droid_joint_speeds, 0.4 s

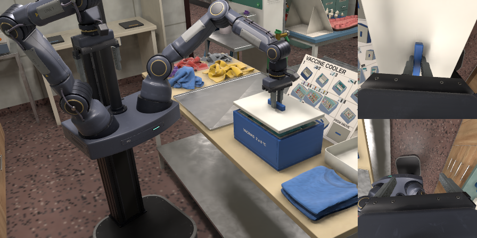R joints -52 -2 -24 86 -19 105 24, 331 -200 504, 0 0 -100, 0 -100 0, 110. L joints 45 39 37 76 -45 71 -13, 508 434 200, 0 0 -100, -23 -97 0, 17. Torso joints 583. Base. Camera 1310 -645 883, -71 52 -48, 63 77 -10

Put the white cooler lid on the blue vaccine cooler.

[0.00, 0.00, 0.00, 0.00, 0.00, 0.00, 0.00, 0.00, -0.01, 0.02, -0.02, 0.00, -0.01, -0.02, 0.02, 1.00, 0.000, 0.000, 0.000, 0.000]
